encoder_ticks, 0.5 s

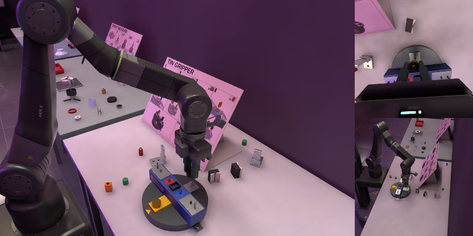R joints 27 28 88 0 64 -22, 442 -268 91, 0 1 -100, -9 -100 -1, 25. Torso joints 385. Base. Camera 59 -695 613, 53 68 -51, 79 -61 0
2357,2371,3044,2052,2780,1795,25,385,0,0,2048

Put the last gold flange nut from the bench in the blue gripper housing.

2359,2398,3052,2046,2739,1773,0,385,0,0,2048
